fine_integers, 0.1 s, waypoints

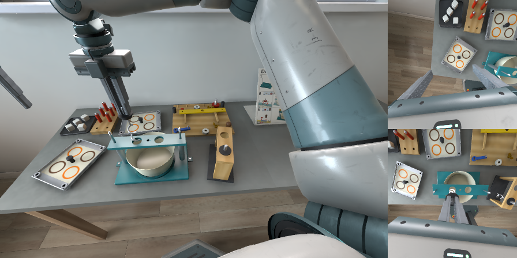R 549 38 300, 0 0 -100, -42 -91 0, 11. L 679 388 311, 0 0 -100, 0 -100 0, 128. Base. Head -22 44. Camera 132 -29 568, 66 -27 -70, -37 -93 0
54918,3777,30029,-30658,6783,-57,1125,67863,38796,31146,31406,20,-29,12800,0,0,0,-3838,7667

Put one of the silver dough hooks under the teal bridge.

54901,3789,28999,-30638,6783,-68,0,67872,38803,31136,31417,20,-13,12800,-11,23,3,-3813,7669
